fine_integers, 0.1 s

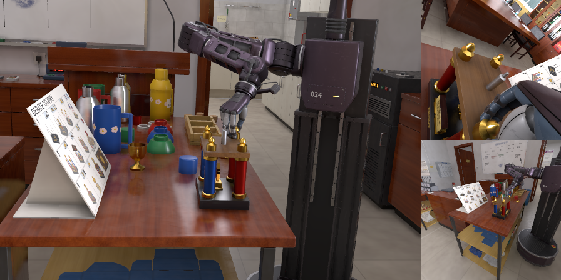R 427 -200 928, 0 0 -100, 94 -33 0, 14, tips 4 23 103, 20 49 105, 5 51 105, -8 35 47, -18 35 43. Base. Camera 1763 230 1245, -91 -34 -23, -36 93 5
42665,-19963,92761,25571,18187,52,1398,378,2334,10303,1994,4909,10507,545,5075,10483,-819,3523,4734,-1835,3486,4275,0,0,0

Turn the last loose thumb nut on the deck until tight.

42634,-19902,92811,25608,18173,-18,37,678,2623,10259,1951,4758,10458,534,4928,10435,-819,3623,4734,-1781,3410,4326,1,0,-1
